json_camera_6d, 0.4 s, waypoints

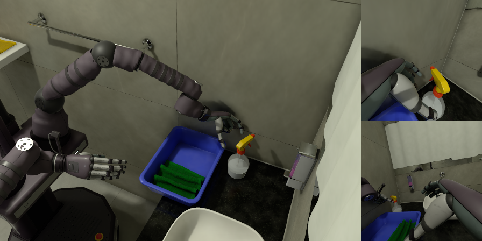R -237 137 1041, 71 6 70, 69 8 -72, 114, tips 15 -24 137, 21 109 141, 4 109 141, -13 110 136, -28 111 118. L 216 74 1262, 48 86 15, -76 50 -42, 64, tips 15 13 140, 15 -97 141, 6 -35 80, -9 -32 70, -22 -32 62. Camera 1102, 0 -73 -69
{"right": {"position": [-0.237, 0.137, 1.041], "rotation": [0.101, -0.995, -0.011, 0.693, 0.079, -0.717], "gripper": 0.114, "thumb": [0.015, -0.024, 0.137], "index": [0.021, 0.109, 0.141], "middle": [0.004, 0.109, 0.141], "ring": [-0.013, 0.110, 0.136], "little": [-0.028, 0.111, 0.118]}, "left": {"position": [0.216, 0.074, 1.262], "rotation": [0.435, -0.090, -0.896, -0.759, 0.499, -0.419], "gripper": 0.064, "thumb": [0.015, 0.013, 0.140], "index": [0.015, -0.097, 0.141], "middle": [0.006, -0.035, 0.080], "ring": [-0.009, -0.032, 0.070], "little": [-0.022, -0.032, 0.062]}}

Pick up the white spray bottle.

{"right": {"position": [-0.237, 0.137, 1.041], "rotation": [0.100, -0.995, -0.012, 0.693, 0.078, -0.717], "gripper": 0.114, "thumb": [0.015, -0.024, 0.137], "index": [0.021, 0.109, 0.141], "middle": [0.004, 0.109, 0.141], "ring": [-0.013, 0.110, 0.136], "little": [-0.028, 0.111, 0.118]}, "left": {"position": [0.237, 0.089, 1.257], "rotation": [0.431, -0.087, -0.898, -0.765, 0.494, -0.414], "gripper": 0.056, "thumb": [0.015, 0.007, 0.140], "index": [0.015, -0.090, 0.141], "middle": [0.007, -0.035, 0.080], "ring": [-0.008, -0.032, 0.070], "little": [-0.022, -0.032, 0.063]}}
